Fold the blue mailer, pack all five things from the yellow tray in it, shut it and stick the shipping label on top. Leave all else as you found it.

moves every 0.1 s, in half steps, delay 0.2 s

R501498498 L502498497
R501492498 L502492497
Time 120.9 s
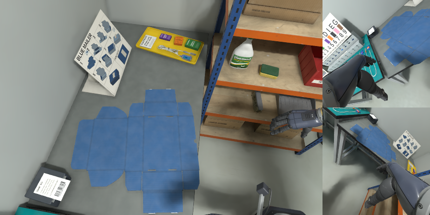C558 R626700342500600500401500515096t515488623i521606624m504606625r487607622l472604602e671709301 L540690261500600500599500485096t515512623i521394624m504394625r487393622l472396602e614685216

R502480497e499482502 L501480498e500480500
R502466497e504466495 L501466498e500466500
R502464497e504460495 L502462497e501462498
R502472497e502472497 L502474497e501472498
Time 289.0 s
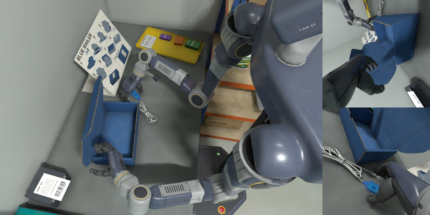C558 R465738411500600500422500438072t515503624i521589625m504590625r487590622l473591608e544700388 L442698313407532516482500402059t515490625i521416625m504416625r487415622l473413609e554703291

Rt500504500i500494500m500495500r500495500
Rt500504500i500494500m500495500r500495500l500495500
Rt500499500i500500501m500495500r500495500l500496500
Rt500501500i500499500m500500501r500494500
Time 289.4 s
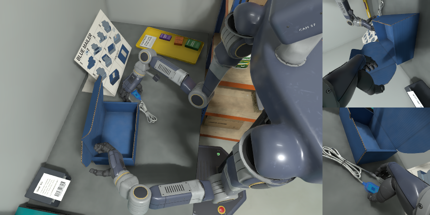C558 R465738411500600500422500438061t515508624i521583625m504584625r487584622l473583610e544700388 L442698313407532516482500402059t515490625i521416625m504416625r487415622l473413609e554703291

Rt500514500i500494500m500499500r500499500
Rt501526497i500487498m500495499r500497499
R502498501t502534494i499483497m500492498r501495499
R505492504
R508482506t502533494i499481497m500490498l500497500
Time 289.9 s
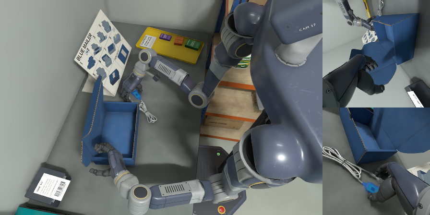C558 R465738411500600500422500438058t515509625i521581626m504583625r487582622l473580609e544700388 L442698313407532516482500402059t515490625i521416625m504416625r487415622l473413609e554703291

R513472510
R519466512
R520462513e490496497
R518464513
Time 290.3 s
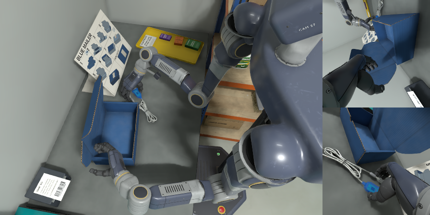C558 R466735412500600500422500438057t516510625i521581625m503582625r488582621l472578609e544700388 L442698313407532516482500402059t515490625i521416625m504416625r487415622l473413609e554703291

R511478508
R505492504t500533493i500481497
hold
hold
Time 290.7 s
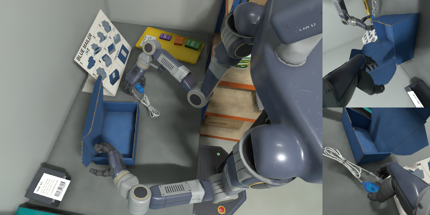C558 R469728415500600500422500438057t516510625i521581625m503582625r488581621l472577609e543699388 L442698313407532516482500402059t515490625i521416625m504416625r487415622l473413609e554703291

R502460497499504502500
R500424490499512502500
R494424475498520503500
R487444458498528503500
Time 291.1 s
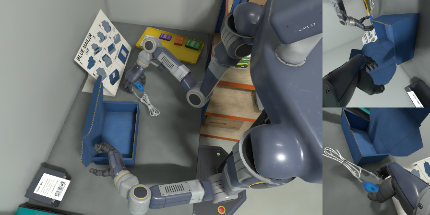C558 R469722415499600500420499440057t516510624i521581625m503582625r488582621l472577609e542699388 L442698313407532516482499402059t515490625i521416625m504416625r487415622l473413609e554703291

R476466442498534503500
R471484431496538505500t499532493m501490498
R469490427496538505500
R469492427498540506500
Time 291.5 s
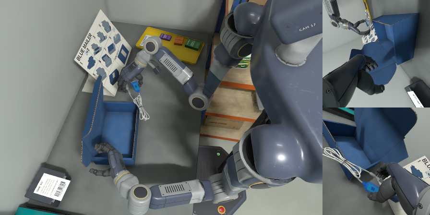C558 R466712406497600499410497456057t516510624i521581625m503582625r488582621l472577609e544699385 L442698313407532516482500402059t515490625i521416625m504416625r487415622l473413609e554703291

R466496425499540504500
R463500423499538504500e508496473
R460500420499538504500
R460506423499538504500
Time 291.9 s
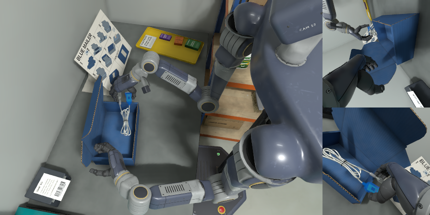C558 R457711388493600500401493488057t515509624i521581625m504582625r488582621l472577609e551701382 L442698313407532516482499402059t515490625i521416625m504416625r487415622l473413609e554703291

R464528441499530504500
R470552460499518504500
R482572481499508502500
R491580496
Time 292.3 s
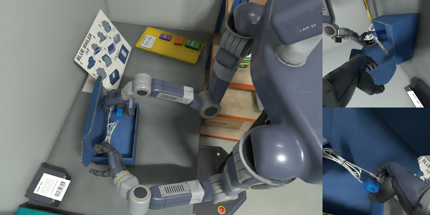C558 R449714374491600501401491511057t515509624i521581625m504582625r488582621l472577609e550699375 L442698313407532516483500402059t515490625i521416625m504416625r487415622l473413609e554703291

R499570502
R502550501
R502536501
R502528501
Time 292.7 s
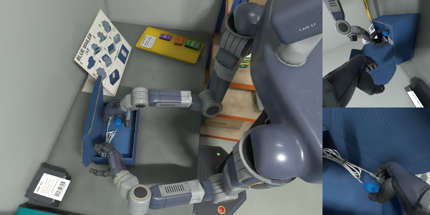C558 R446731372490600501402490514057t515509624i521581625m504582625r488582621l472577609e552700377 L442698313407532516482500402059t515490625i521416625m504416625r487415622l473413609e554703291

R502516501
hold
hold
hold
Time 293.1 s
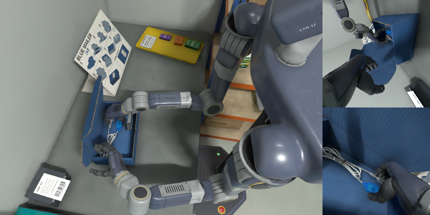C558 R446736372490599501402490514057t515509624i521581625m504582625r488582621l472577609e554700379 L442698313407532516482500402059t515490625i521416625m504416625r487415622l473413609e554703291

hold
hold
R503500502
hold
Rt501533494r499495500
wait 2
R502498501t500517498i500491499m500495499r500497500
Rt500500499i501500500m500499500r501500500
R502496501t500499500i500501500m500502500r501502500l500502500
R503488500t500498500i500503500m500503500r500503500l500503500
R510452500t500498500i500504500m500504500r500504500l500505500
